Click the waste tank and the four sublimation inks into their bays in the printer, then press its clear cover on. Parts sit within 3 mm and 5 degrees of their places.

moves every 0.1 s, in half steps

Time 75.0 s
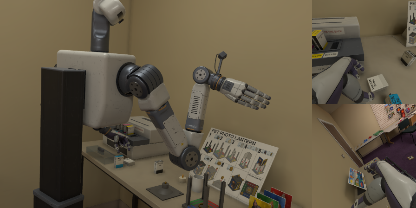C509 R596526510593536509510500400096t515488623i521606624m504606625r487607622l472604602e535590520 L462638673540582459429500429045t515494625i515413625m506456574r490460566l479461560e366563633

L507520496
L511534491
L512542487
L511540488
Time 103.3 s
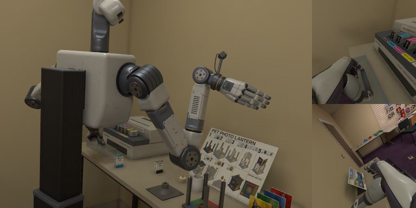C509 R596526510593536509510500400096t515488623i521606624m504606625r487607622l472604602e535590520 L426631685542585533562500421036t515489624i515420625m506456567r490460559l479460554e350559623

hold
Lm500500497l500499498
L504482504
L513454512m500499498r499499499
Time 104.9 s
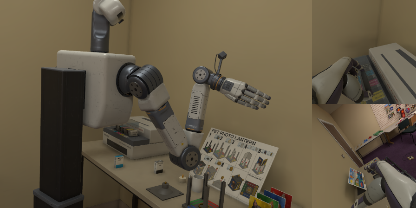C509 R596526511593536509510500400096t515488623i521606624m504606625r487607622l472604602e535590520 L456597725543585531560499420036t515489624i514420625m506455563r490457556l478458551e380562641

L533550556
L516564532
L503552511
L497530500
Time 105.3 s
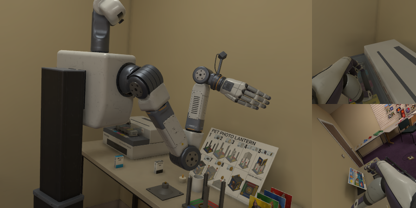C509 R597526511593536509510500400096t515488623i521606624m504606625r487607622l472604602e535590520 L459607731544584531559499419036t515489624i514420625m506455563r490457556l478458551e390565642

L499508499
hold
hold
L509506505493500510500
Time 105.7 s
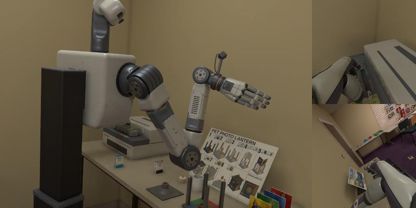C509 R597526511593536509510500400096t515488623i521606624m504606625r487607622l472604602e535590520 L459608731543584531559500419036t515489624i514420625m506455563r490457556l478458551e390566641

L516512512486500517500
L519512512488500516500
L509510505493500510500
L497504497
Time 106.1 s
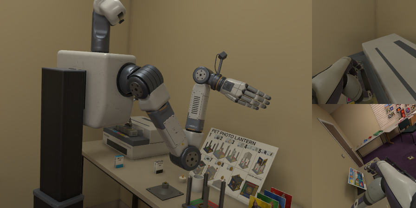C509 R597526511593536509510500400096t515488623i521606624m504606625r487607622l472604602e535590520 L462610733535590525559500419036t515489624i514420625m506455563r490457556l478458551e398564643

L488500492
L484500491501500499500
L487502490503500497500
L490506493505500491500
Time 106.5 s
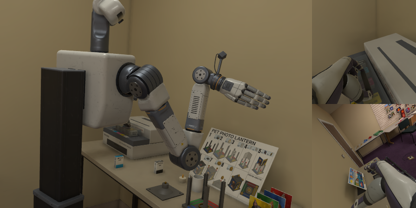C509 R596526510593536509510500400096t515488623i521606624m504606625r487607622l472604602e535590520 L460611731536589526559500419036t515489624i515420625m506455563r490457556l478458551e395565643

L493508493510500487500e469506490
L494508497508500488500e474504492
L497508497507500493500t500476496
hold
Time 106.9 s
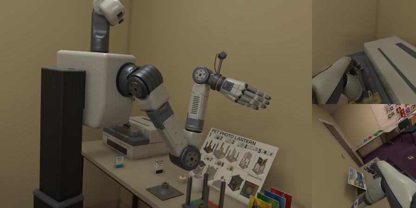C509 R596526510593536509510500400096t515488623i521606624m504606625r487607622l472604602e535590520 L459611731542585531559500419036t516489624i515420625m506455563r490457556l478458551e391566641

hold
hold
L499512499
L499518499
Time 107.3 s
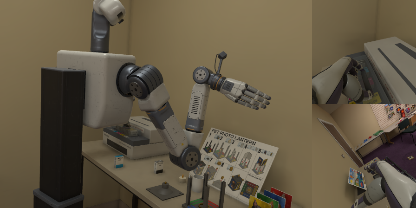C509 R597526510593536509510500400096t515488623i521606624m504606625r487607622l472604602e535590520 L459611731543585532559500419036t516488624i515420625m506455563r490457556l478458551e390566641

L499528499
L499536499
L500538500t498477497
Lt499478497
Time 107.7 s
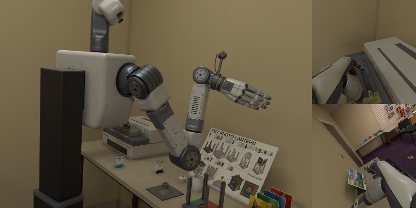C509 R596526509593536509510500400096t515488623i521606624m504606625r487607622l472604602e535590520 L459612731544584532559501419036t517488624i516419625m506455563r490457556l478458551e391567641

hold
hold
L500524500
L500512500
L500504500
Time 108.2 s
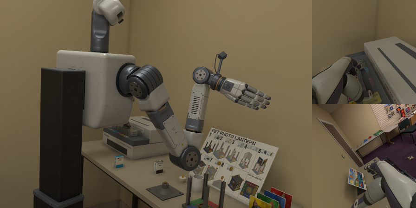C509 R596526510593536509510500400096t515488623i521606624m504606625r487607622l472604602e535590520 L459612731543585532559501419036t517488624i516419625m506455563r490457556l478458551e391567641

L500498500t499483498i501517498
L500498500t501494500i501506500
L499498499t501501500i501499500
Lt501503500i500497500
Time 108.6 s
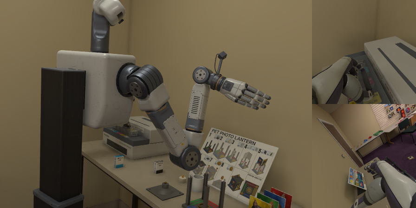C509 R596526510593536509510500400096t515488623i521606624m504606625r487607622l472604602e535590520 L459612731542585531559500419038t517490624i516418625m506455563r490457556l478458551e391567641

Lt501505500i500495500
Lt499510500i499490500m500501505r500502504l500502503
Lt498507500i499492500m500502507r500501503l500501503
Lt498504500i499496500m500501509r500502507l501502506
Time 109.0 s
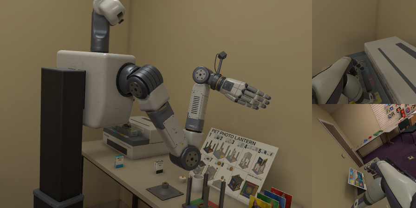C509 R596526510593536509510500400096t515488623i521606624m504606625r487607622l472604602e535590520 L459611731542585531559500419051t516498624i515408625m506457568r490458559l478459553e390567641

Lm500500506r500501504l501501503
L501500501m500499504l501502504
L500494500r500500502
L500470497503500497500r500500502l500501502
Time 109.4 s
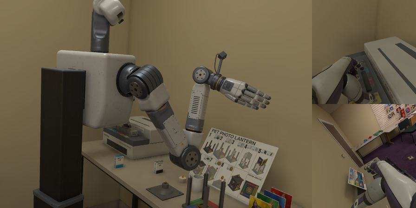C509 R597526510593536509510500400096t515488623i521606624m504606625r487607622l472604602e535590520 L459611731542585531559500419051t515498624i515409626m506456573r490459563l479461558e391566641

L498444493508500497500m500500501r500500502l500500502
L495422487517500494500r500500502e460482501
L492412479524500492500t499506500i500493500
L489406473529500489500t499508500i500492500r500501501
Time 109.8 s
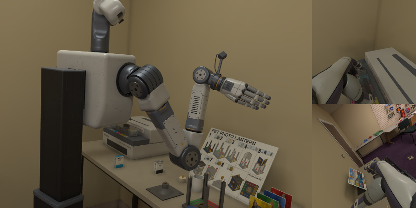C509 R597526510593536509510500400096t515488623i521606624m504606625r487607622l472604602e535590520 L458596729546579541559507420056t515501625i515405626m506456574r490459565l478461559e384564641

L492408471529500489500t500507500
L492418473528502491500
L492434476524502492500
L495460485e476490496
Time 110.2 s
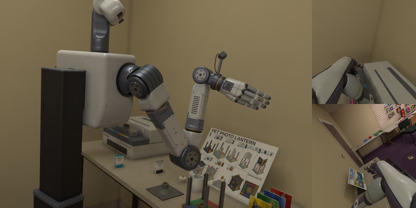C509 R596526510593536509510500400096t515488623i521606624m504606625r487607622l472604602e535590520 L457580724551568553559518421063t515506624i515401625m506456574r490460566l478461559e375562639

L498484493506500497500e490492502
hold
hold
hold
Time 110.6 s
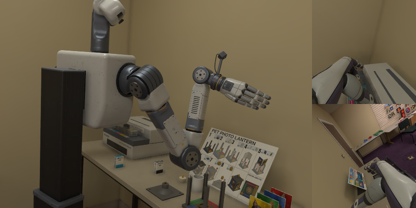C509 R597526511593536509510500400096t515488623i521606624m504606625r487607622l472604602e535590520 L457579724551567554559518422063t515506624i515401625m506456574r490460566l478461559e374561639

hold
hold
hold
hold
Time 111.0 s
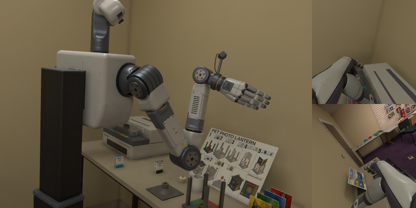C509 R596526510593536509510500400096t515488623i521606624m504606625r487607622l472604602e535590520 L457579724551567554559518422063t515506624i515401625m506456574r490460566l478461559e374561639

hold
hold
hold
hold
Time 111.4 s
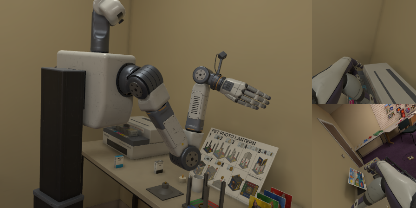C509 R597526510593536509510500400096t515488623i521606624m504606625r487607622l472604602e535590520 L457579724551567554559518422063t515506624i515401625m506456574r490460566l478461559e374561639

done
